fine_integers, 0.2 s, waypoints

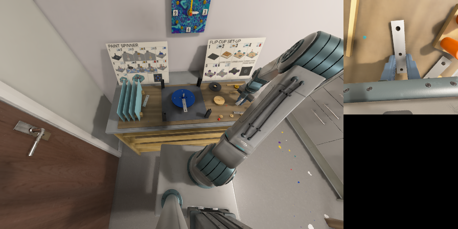R 492 -291 27, 0 0 -100, -83 -55 0, 20. Base. Camera -8 153 660, 51 3 -86, 5 -100 0
49190,-29126,2748,-27691,14832,9,1958,0,0,0

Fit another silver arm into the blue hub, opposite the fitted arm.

49389,-27250,5381,-28082,14078,19,1220,20,0,4
